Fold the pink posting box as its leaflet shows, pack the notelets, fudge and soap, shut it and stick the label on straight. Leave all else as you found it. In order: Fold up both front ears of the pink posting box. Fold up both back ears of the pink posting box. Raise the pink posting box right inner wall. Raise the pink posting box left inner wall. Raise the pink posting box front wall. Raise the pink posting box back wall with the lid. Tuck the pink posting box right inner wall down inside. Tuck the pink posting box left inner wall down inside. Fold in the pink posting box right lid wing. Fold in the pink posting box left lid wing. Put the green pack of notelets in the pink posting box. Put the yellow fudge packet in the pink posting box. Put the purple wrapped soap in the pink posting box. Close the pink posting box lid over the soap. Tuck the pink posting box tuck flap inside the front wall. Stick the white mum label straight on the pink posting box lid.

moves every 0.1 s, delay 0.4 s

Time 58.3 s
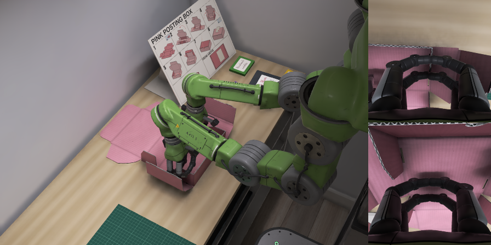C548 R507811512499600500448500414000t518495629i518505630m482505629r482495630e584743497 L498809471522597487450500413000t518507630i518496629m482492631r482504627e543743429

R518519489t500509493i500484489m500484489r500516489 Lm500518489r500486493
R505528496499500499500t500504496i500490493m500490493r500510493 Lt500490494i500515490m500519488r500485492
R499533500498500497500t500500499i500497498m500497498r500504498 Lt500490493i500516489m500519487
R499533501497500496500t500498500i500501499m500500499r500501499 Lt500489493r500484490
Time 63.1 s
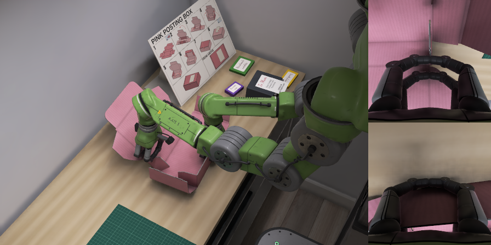C548 R524826500507600495447500415000t518493628i518505628m482506624r482494624e594748494 L469805485499600501453500412000t518505629i518495629m482495629r482505629e530738438

Rt500516488i500479481m500483488r500517488 L519507490
Rt500513490i500481484m500484489r500516489 L518510490500500500500
Rt500508494i500486490m500489494r500512494 L516512492501500501500
Rt500504497i500491494m500493498r500507498 L514514493501500502500
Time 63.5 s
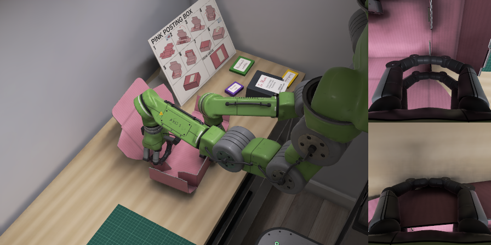C548 R524826500507600495448500415000t518491629i518505628m482506624r482494624e594748494 L477805480510599495453500412000t518505629i518496629m482495629r482505629e532737437

Rt500499500i500497499m500499503r500502502 L512515493501500501500t500487491i500520485m500521485r500479485
Rt500496502i500504502m500504505r500496505 L508513496t500491494i500515490m500515490r500485490
Rt500496502m500504505 L503511498500499499500t500496496i500508494m500509494r500491494
Rt500498501 L499509500t500500499i500502498m500503499r500497499
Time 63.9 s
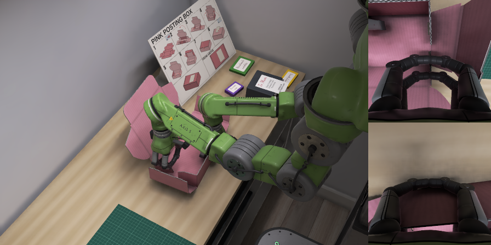C548 R524826500507600495448500415000t518494627i518504627m482506623r482494624e594748494 L484806477508600496453500412000t518505629i518496629m482495629r482505629e539741432

Rt500507496i500492494m500495499r500505499 Lt500502500i500499500m500500501r500500501
Rt500515490i500481486m500486492r500513492 Li500499500m500499502r500501502
Rt500517488i500478482m500482487r500518487 Lr500501501
Rt500512492i500482486m500485490r500515490 L501508499500499499500t500499499i500501499m500500501r500500501
